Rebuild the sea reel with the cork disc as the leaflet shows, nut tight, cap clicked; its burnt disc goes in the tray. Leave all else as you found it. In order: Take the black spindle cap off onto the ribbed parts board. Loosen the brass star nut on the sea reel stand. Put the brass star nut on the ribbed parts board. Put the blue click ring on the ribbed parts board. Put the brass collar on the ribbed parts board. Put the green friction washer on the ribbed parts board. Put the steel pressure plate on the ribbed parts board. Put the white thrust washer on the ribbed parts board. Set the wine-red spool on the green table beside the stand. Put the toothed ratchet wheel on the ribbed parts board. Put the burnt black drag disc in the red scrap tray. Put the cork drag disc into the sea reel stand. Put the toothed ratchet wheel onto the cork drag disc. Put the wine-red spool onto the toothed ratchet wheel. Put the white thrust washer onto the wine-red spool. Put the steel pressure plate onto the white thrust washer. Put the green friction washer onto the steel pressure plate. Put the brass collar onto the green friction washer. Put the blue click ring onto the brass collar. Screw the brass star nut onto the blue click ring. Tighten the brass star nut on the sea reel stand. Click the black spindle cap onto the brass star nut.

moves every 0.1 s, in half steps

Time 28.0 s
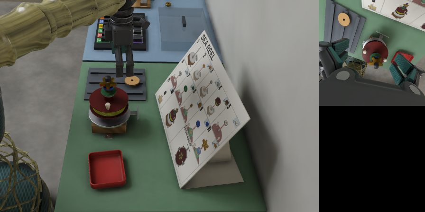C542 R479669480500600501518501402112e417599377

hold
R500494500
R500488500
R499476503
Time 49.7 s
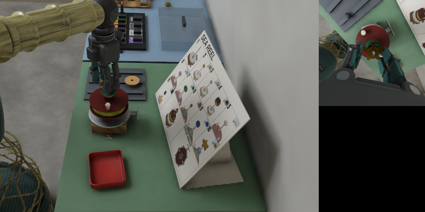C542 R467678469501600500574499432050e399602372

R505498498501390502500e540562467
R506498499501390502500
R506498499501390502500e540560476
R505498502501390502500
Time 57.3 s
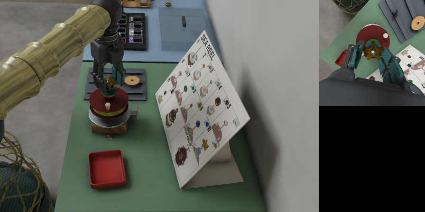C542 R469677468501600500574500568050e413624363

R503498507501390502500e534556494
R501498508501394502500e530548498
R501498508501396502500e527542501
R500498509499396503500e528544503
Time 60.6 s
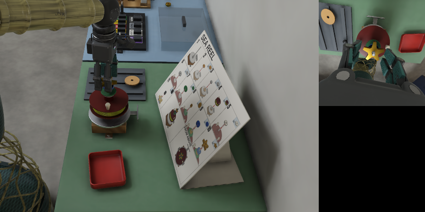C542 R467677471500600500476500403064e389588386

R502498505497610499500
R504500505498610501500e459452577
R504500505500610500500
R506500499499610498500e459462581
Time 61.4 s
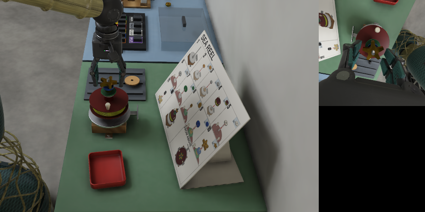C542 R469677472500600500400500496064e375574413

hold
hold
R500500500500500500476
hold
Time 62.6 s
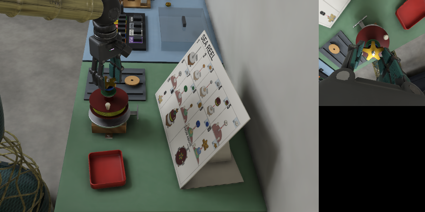C542 R467677471500600499434500425050e382580397

R494498496503388501500
R497498497503390501500e546556425
R498498496501388502500
R500498496501388502500e546562436
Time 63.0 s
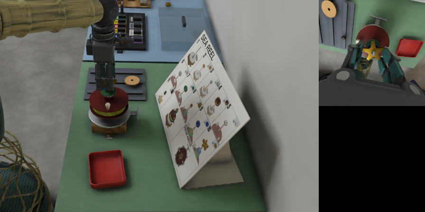C542 R467677470501600499511499401050e391591382

R500498496501390502500
R502498495501390502500e542562451
R503498497501390502500
R505498496501390502500e540562463
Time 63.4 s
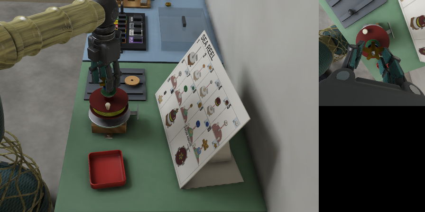C542 R467677469501600499581499442050e400604371

R505498498501388502500
R506498499501388502500e538560472
R506498499501388502500
R505498502501390502500e538558481
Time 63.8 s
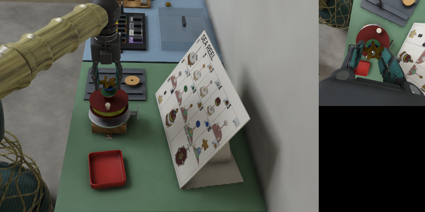C542 R468677468501600500598499522050e408616365

R506498504501390502500
R506498504501390502500e535554491
R504498505499394503500
R503498507499394503500e531548497
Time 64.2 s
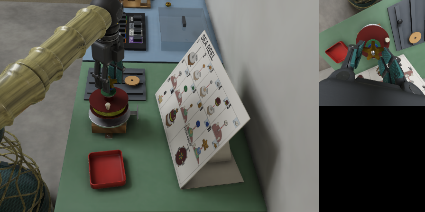C542 R470677469501600500551500586050e415628362

R503498507499394503500e532550499
R501498508501394502500e529546502
R501498508501396502500e525542502
R499498507501416502500e521534504
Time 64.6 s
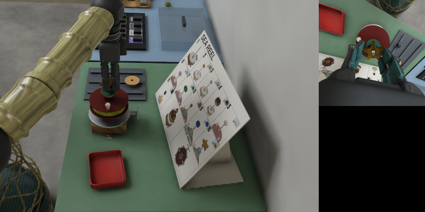C542 R470677470501600500475500597050e421638362

R500498504501458502500
hold
hold
R498498501498500501514
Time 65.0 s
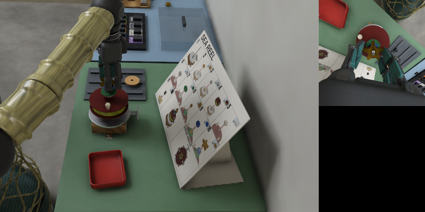C542 R470677470501600500465500594050e422640362

hold
hold
hold
R500500500501506502500
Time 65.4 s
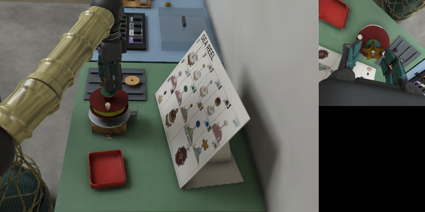C542 R470677470500600500465500594064e422639362

R499498498500540500500e493488499
R500498496500580500500
R498500496500600500500e475460498
R498500495500604500500e473460499
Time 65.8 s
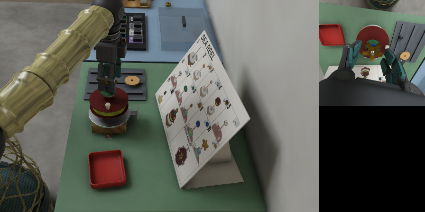C542 R470677469500600500524500597064e419634362

R498500495499606498500e471456499
R496498495499604498500
R493498499500606500500e472454506
R493500499500608500500
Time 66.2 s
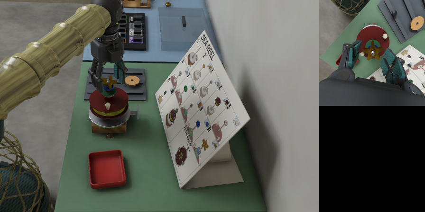C542 R469677469500600500587500549064e412624363

R495500498500610500500e468450512
R492498501500610500500e470450515
R493498503500610500500e468448521
R495500504499610498500e466446526
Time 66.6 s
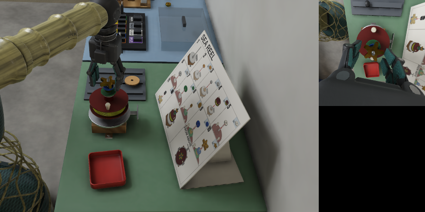C542 R468677469500600500595500469064e405612366

R495500504499610498500
R496498506500610500500e465444535
R497498508500610500500
R499500507500610500500e463444545
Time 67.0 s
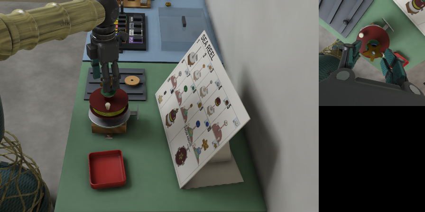C542 R467677470500600500540500408064e397600374

R499498507500610500500e464446547
R501498506500610500500
R502500505498610501500e459446562
R503498507497610499500
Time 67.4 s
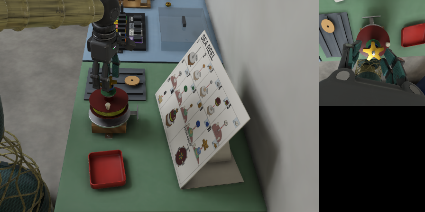C542 R467677471500600500459500409064e389588386

R504500505499610498500e459450570
R504498505499610498500
R505500502500610500500e460458579
R505500502500608500500
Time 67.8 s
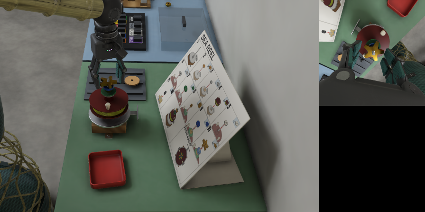C542 R468677472500600500405500470064e380577403

R504500500500578500500e471476563
R503498501499536498500
hold
hold
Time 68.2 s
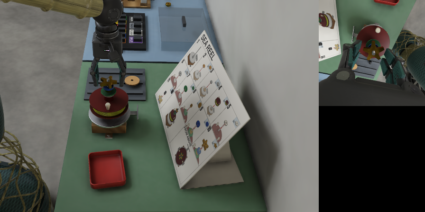C542 R469677472500600500400500496064e375574412

R498500501500498500476
hold
hold
hold
hold
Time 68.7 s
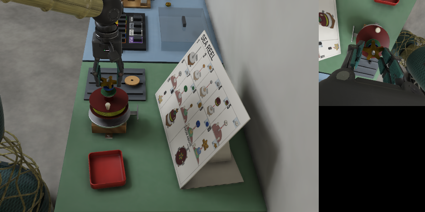C542 R469677472500600500400500495050e375574411

R498500501500472500500e514510472
R496500500500426500500
R493498499501396502500e540538417
R495498498501390502500
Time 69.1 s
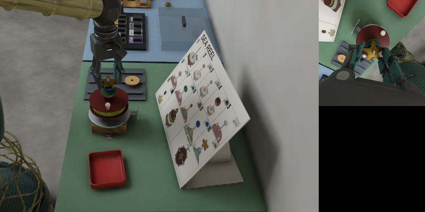C542 R468677472500600500413500451050e380578401

R497498497501390502500e546550416
R497498497501388502500
R498498496501390502500e547556427
R500498496501388502500
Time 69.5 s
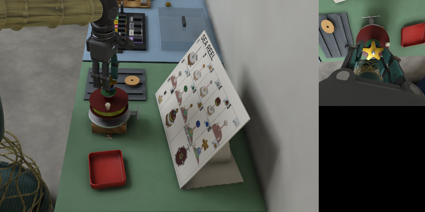C542 R467677471501600500478500402050e390589384

R500498496501390502500e544560441
R502496495501388502500
R503496497501388502500e543562453
R505496498501390502500
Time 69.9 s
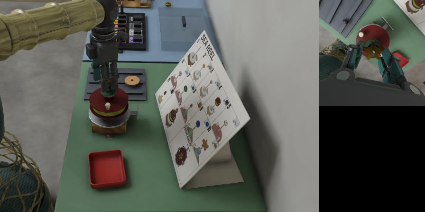C542 R467677469500600500558499418050e398602372

R505496498501388502500e541560464
R506496499503390501500
R507496501503388501500e538560472
R507496501503390501500
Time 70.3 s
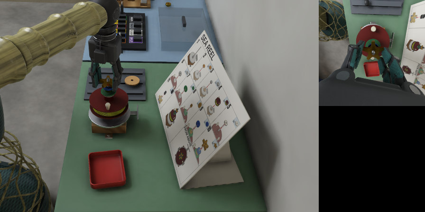C542 R468677468500600499599499488050e406614366

R506496504503388501500e536558482
R506496504501388502500e537558486
R505496507501390502500
R503496507501394502500e533550494
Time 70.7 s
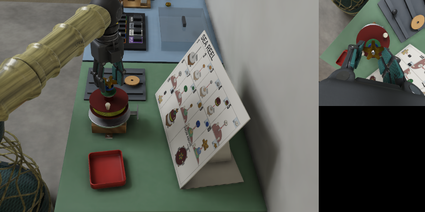C542 R469677468501600499575500566050e413625362

R503496507501396502500e531552497
R501494508501394502500e530548500
R501492508501394502500e529544502
R500488509501394502500e527540506
